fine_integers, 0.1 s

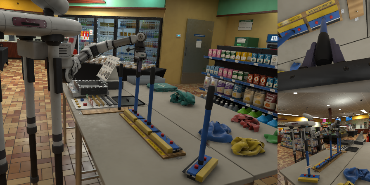R 749 -137 370, -1 1 -100, 52 85 0, 29. Base. Camera -419 -1160 583, 73 64 -24, 66 -74 6
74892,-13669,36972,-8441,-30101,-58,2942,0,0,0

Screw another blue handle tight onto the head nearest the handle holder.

74904,-13660,36970,-8374,-30123,-53,4042,-18,-13,-1
